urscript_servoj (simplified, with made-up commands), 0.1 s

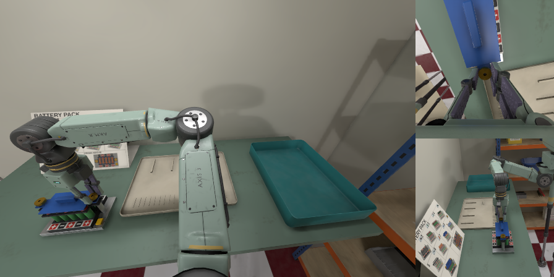R joints 9 110 -85 102 -69 90 18, 567 346 126, 0 0 -100, 97 -23 0, 24. Torso joints 613. Base. Camera 243 -10 559, 81 -10 -58, -12 -99 0
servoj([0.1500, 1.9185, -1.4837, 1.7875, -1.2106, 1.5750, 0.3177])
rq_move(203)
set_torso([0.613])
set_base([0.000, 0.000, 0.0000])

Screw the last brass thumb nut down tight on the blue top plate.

servoj([0.1547, 1.9322, -1.4904, 1.7917, -1.2005, 1.5635, 0.8119])
rq_move(255)
set_base([0.000, 0.000, -0.0001])
